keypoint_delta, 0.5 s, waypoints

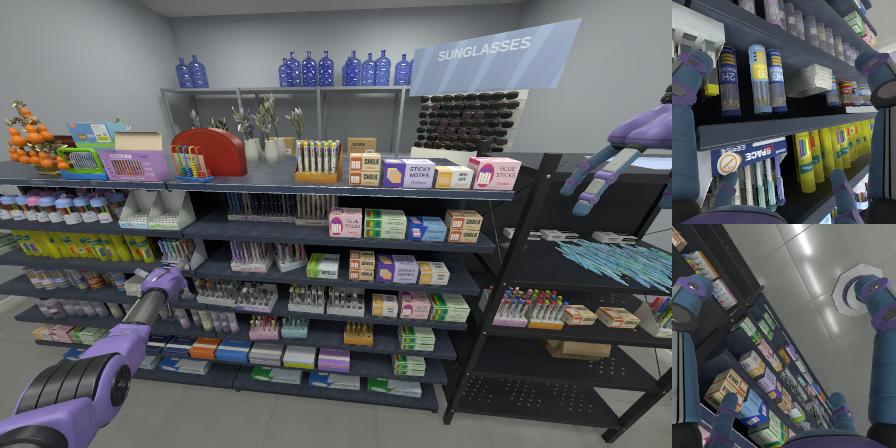R 586 158 423, 0 100 0, -99 0 -16, 195, tips 0 -110 179, 109 0 179, 0 109 179, -109 0 179. L -700 622 728, -56 53 63, -38 51 -77, 195, tips 0 110 179, 110 0 179, 0 -110 179, -110 0 179. Camera 1562, 0 43 90, 100 0 0

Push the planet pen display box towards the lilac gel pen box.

R500500500 L505502502500501501504502500t500500500i500500500m501501500r500500500
